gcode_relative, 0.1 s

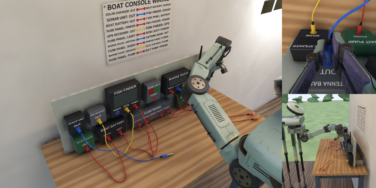R 739 -366 188, 20 0 -98, -1 100 0, 11. Base. Camera 52 596 853, 67 -48 -56, -58 -82 1

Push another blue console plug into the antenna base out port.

G91 G1 X3.2 Y-0.3 Z-0.1 A0.0 B0.0 C0.0 S0.0
